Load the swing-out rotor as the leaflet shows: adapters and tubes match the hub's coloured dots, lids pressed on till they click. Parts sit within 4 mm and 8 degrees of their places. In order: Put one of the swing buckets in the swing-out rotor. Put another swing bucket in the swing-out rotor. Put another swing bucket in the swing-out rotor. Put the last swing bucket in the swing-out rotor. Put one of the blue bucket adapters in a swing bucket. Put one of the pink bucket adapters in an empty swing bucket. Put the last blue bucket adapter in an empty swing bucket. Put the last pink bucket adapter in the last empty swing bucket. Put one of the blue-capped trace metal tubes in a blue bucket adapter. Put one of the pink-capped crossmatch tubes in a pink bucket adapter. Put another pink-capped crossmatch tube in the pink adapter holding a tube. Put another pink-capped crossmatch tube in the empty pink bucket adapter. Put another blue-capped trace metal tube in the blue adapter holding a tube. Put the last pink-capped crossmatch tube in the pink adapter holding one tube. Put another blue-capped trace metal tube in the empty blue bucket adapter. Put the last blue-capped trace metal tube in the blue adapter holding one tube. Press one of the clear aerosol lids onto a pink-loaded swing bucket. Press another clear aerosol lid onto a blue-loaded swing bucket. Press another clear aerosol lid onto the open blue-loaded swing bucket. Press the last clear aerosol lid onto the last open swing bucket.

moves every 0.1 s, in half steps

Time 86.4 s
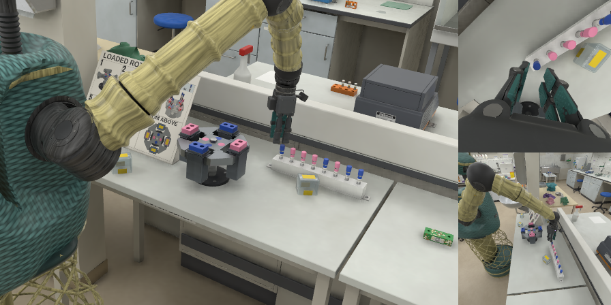C528 R552692646500600500517500401030e523563554

hold
hold
hold
R497514501
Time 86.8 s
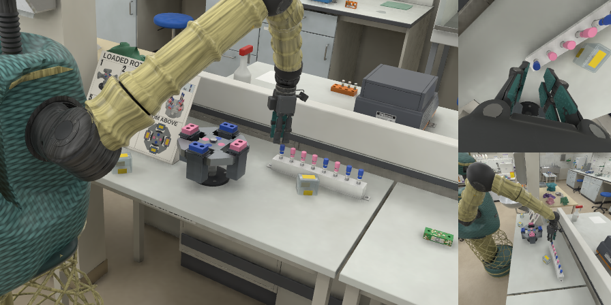C528 R553692646500600500516500401030e523563554

R497528501
R499538502
R500536500
R498528499
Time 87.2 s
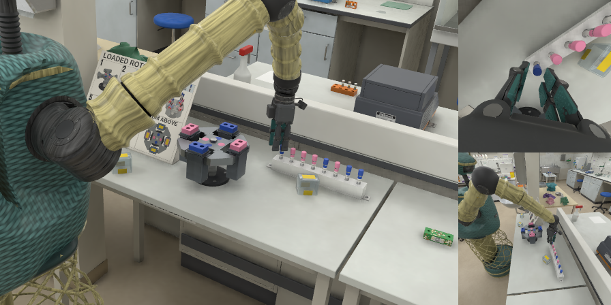C528 R552700646500600500516500401030e524566557

R498516499
R498508499
hold
hold
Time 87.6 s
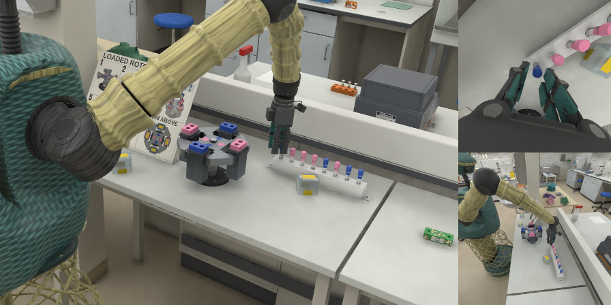C528 R552702646500600500516500401030e525567557

R500498500500500500480
hold
hold
hold
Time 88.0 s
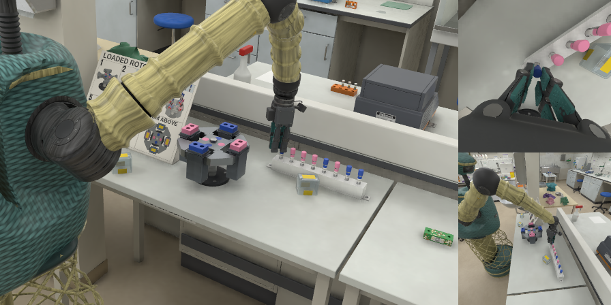C528 R552702646500600500516500401015e525567557

hold
R499500502500500500494
R499500502500500500504
hold
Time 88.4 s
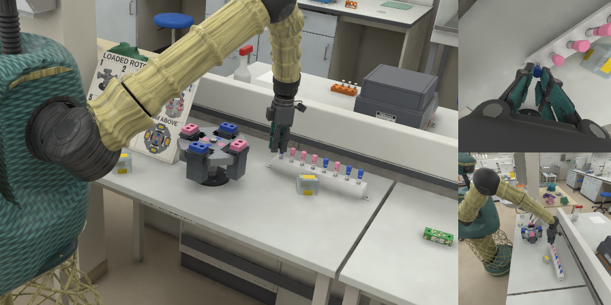C528 R552702646500600500516500401014e525567557

hold
hold
hold
R500482500
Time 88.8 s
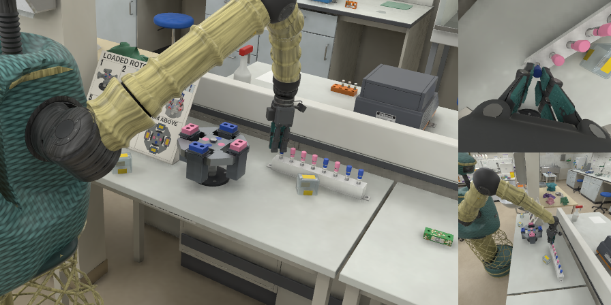C528 R552702646500600500516500401014e525567557

R500460500
R498434499
R496418500501502498500e476458477
R478416502500510500500e477458471
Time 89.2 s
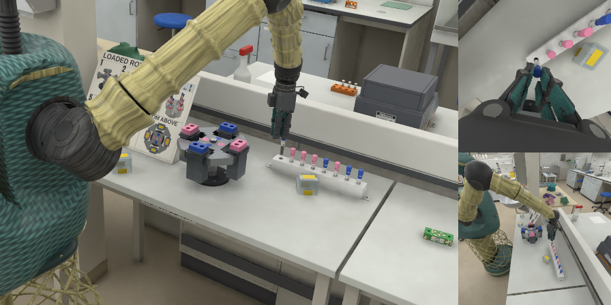C528 R552690646500600500516500401014e522561553

R457420503500520500500e478462469
R441432503498528499500e467454481
R430440502499532502500e465456485
R426446504499534502500e470464483
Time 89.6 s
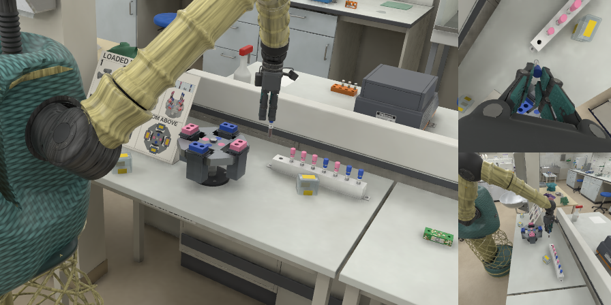C528 R538673646500600500494500400014e516551548

R430452502500532500500e468466487
R439458502500528500500e479474484
R445462503499526502500e484482484
R450466504499526502500e485484487
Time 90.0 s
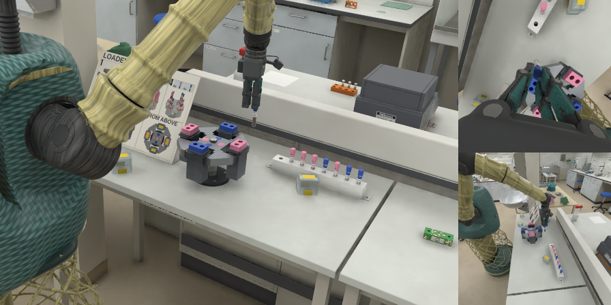C528 R527665646501600500475500403014e510545544

R450466504500524500500e490486485
R446474502500524500500e488484489
R447486500500524500500e489488496
R452496503501522503500e498498496
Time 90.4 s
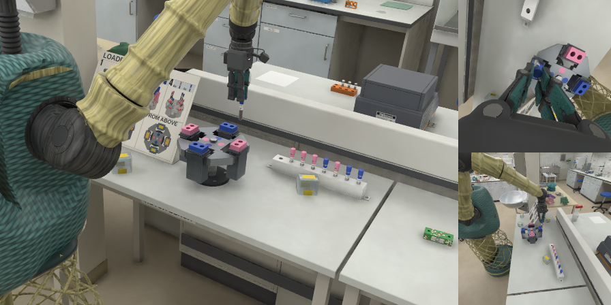C528 R514660646501600500456500410014e507542542

R462506502501518503500e496500502
R477514501500512500500e495500509
R486514501500506500500e497500510
R495510501
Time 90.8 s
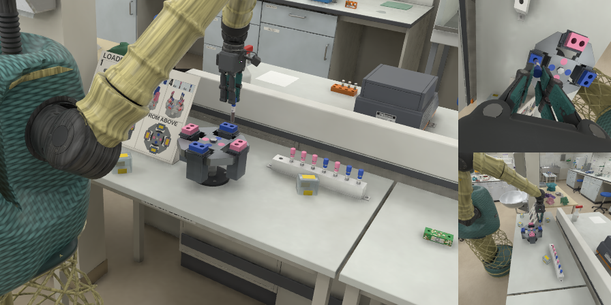C528 R510662646500600500449500414014e506542543

hold
hold
hold
hold
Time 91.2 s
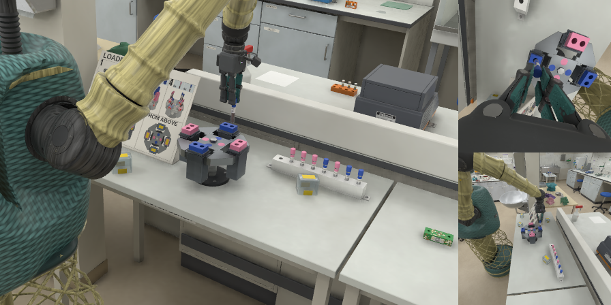C528 R510663646500600500449500414014e507542543

R501502503
R502508504
R501514503
R499520502
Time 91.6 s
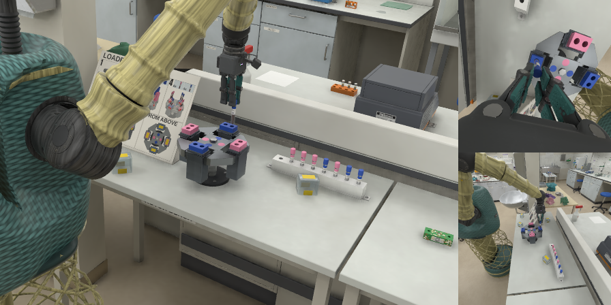C528 R510665647500600500449500414014e507543545

R498524499
R498530499
R500542500
R498554499
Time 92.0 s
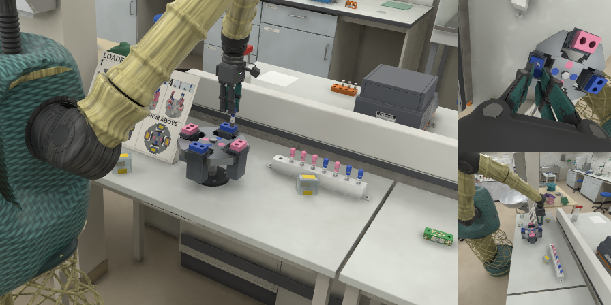C528 R510672647500600500449500414014e508545548

R498550499
R498542499
R500526500
R500516500
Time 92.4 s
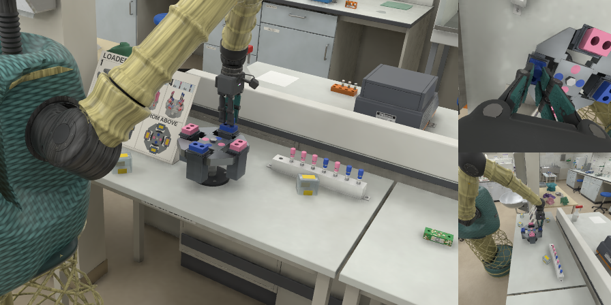C528 R510680647500600500449500414014e510548552

R498508499
hold
hold
hold
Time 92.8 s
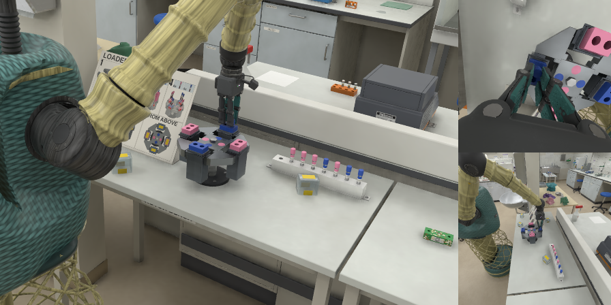C528 R510681647501600500449500414014e509548552

R500500500499500502510
hold
R500500500500500500500
R499498502
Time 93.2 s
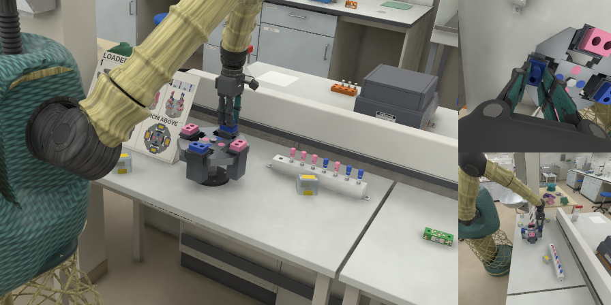C528 R510681647500600500449500414025e510548552

hold
hold
hold
hold
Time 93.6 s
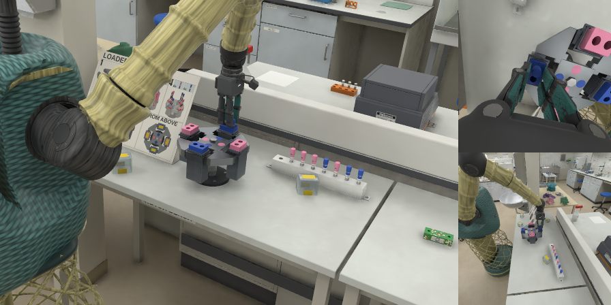C528 R510681647500600500449500414025e510548552

R500480500
R503460499
R515454497500496500500
R530460496500494500505
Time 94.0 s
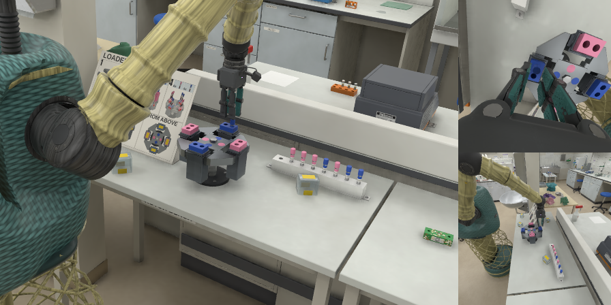C528 R512673647500600500451500413025e510547549

R551478495500490500500
R568494493500486500500
R581512491500484500500
R590526491500482500500
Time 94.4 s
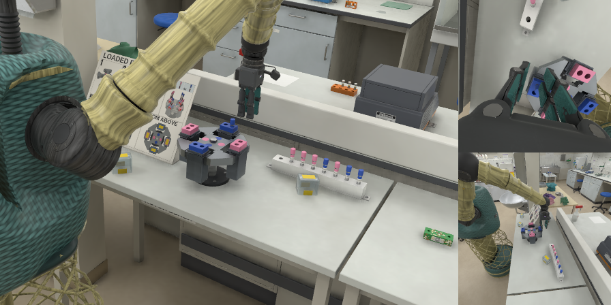C528 R528673645500600500460500408030e517551543

R591542490500482500500
R591552490500482500500
R591558490498482499500
R587556489499482497500
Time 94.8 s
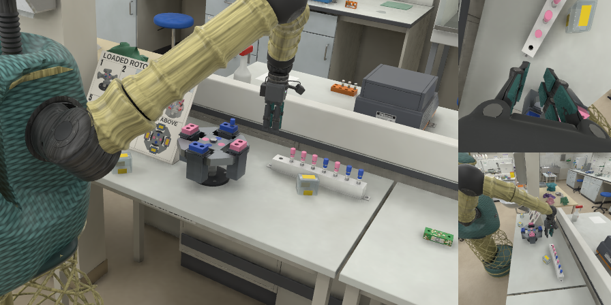C528 R545682644499600500471499404030e528563542

R576550492501484498500
R561540493501488498500
R544528495501492498500
R527516497501494498500
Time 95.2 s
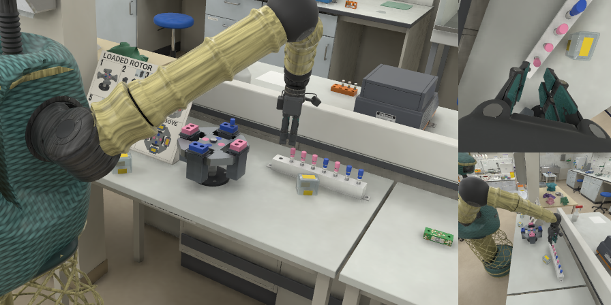C528 R559692642499600500481500402030e535572541

R513506498
hold
hold
hold
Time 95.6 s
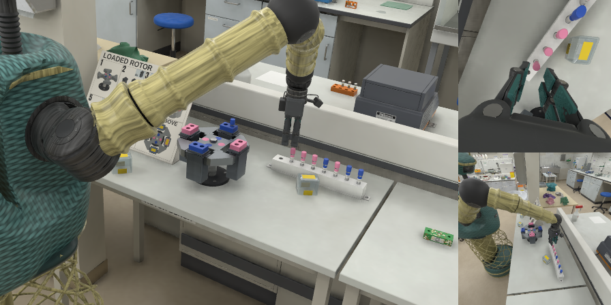C528 R561692642500600500482500402030e536573541

hold
R499514502
R499528502
R499536502
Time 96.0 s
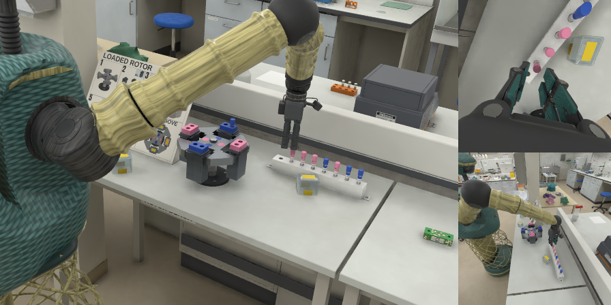C528 R561696642500600500482500402030e536575542

R497532501
R497526501
R497516501
R500508500
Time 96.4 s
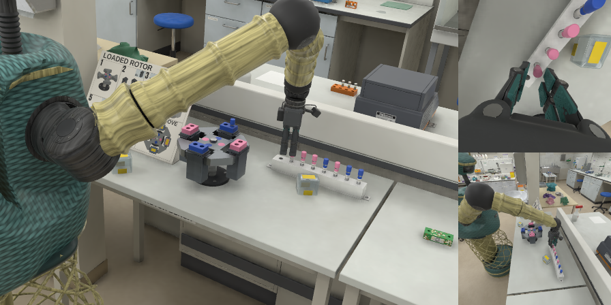C528 R561701642500600500482500402030e537577544

hold
R498500499500500500480
hold
hold
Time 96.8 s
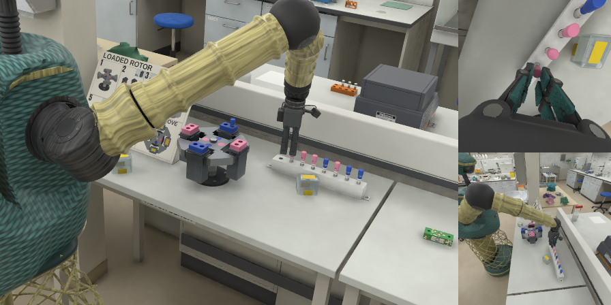C528 R561701642500600500482500402015e537578544

hold
hold
R499498502500500500495
hold
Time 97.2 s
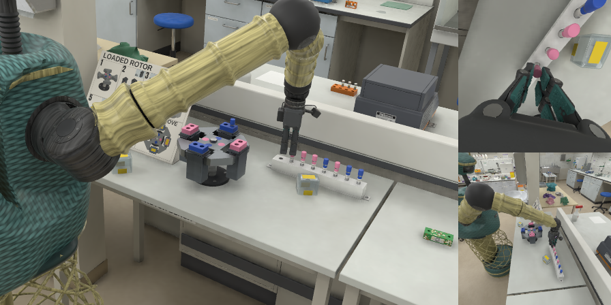C528 R561701642500600500482500402014e537578544

hold
hold
hold
hold
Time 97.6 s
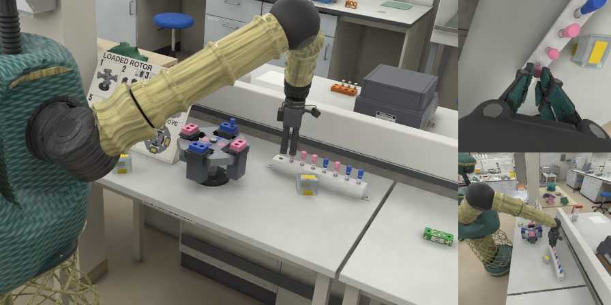C528 R561701642500600500482500402014e537578544

R500480500e492486498
R500456500
R497430501
R493414501500498500500
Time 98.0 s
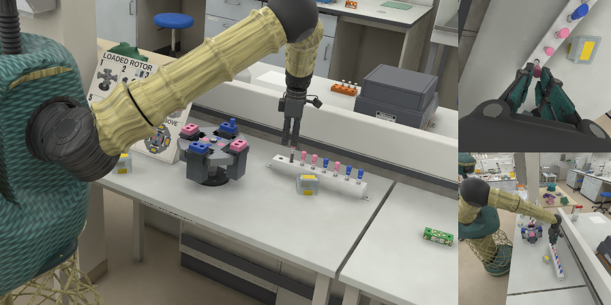C528 R561693642500600500482500402014e535573542

R472412500500488500500
R445418499498476499500
R426426497498468499500
R416432498499464502500
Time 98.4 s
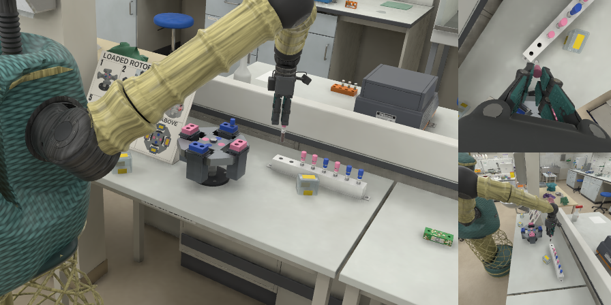C528 R548674642501600500500500400014e531564536

R416436498499464502500
R416438498499464502500
R414438497499462502500
R414438497499462502500
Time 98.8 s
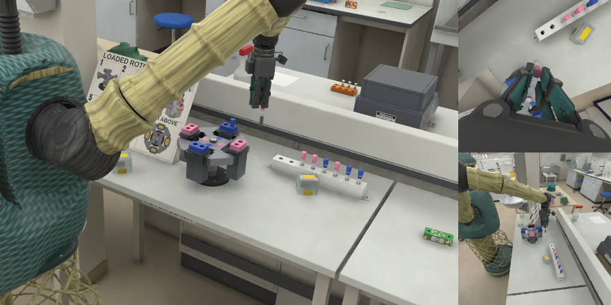C528 R530660641501600500528500404014e526557530

R416448498499464502500
R418462499499464502500
R420478498499466502500
R427490500500468500500
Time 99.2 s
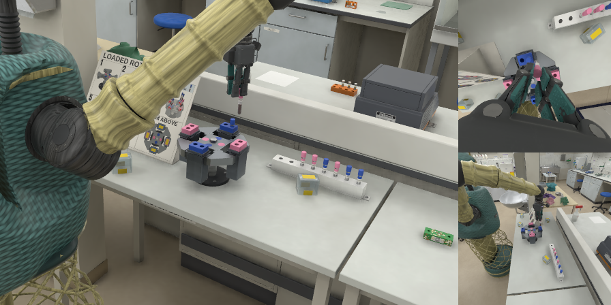C528 R513653640500600500551499414014e523553527

R428500498500468500500
R425506499501468503500
R423510498501468503500
R423514498499466502500
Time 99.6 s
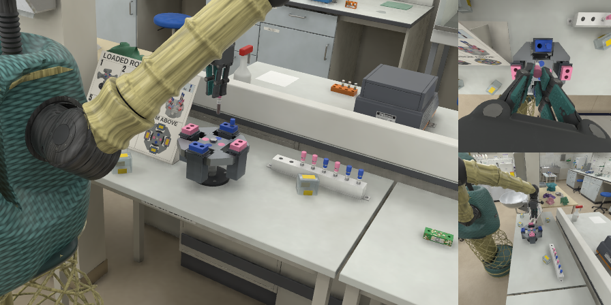C528 R497655639500600500571500429014e522552529

R428516498500468500500
R432520498500472500500
R444520498499476502500
R454522499499480502500
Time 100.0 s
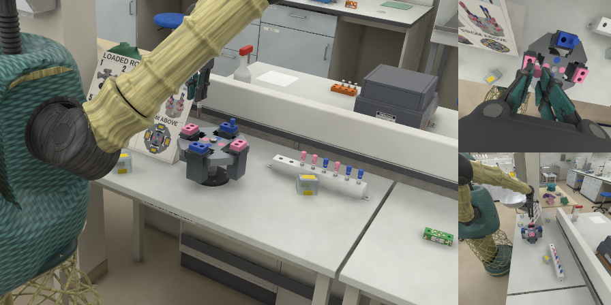C528 R484659638500600500583499445014e521552534

R470520499502486501500
R482518499502492501500
hold
R498504499
